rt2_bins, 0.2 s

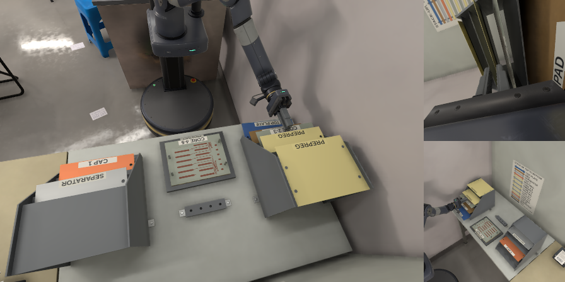R 737 332 182, 100 0 -1, -1 0 -100, 12. Base. Camera 1041 -71 798, -42 17 -89, 22 97 8

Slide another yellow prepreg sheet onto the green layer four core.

0 138 128 128 127 127 128 227 128 128 128
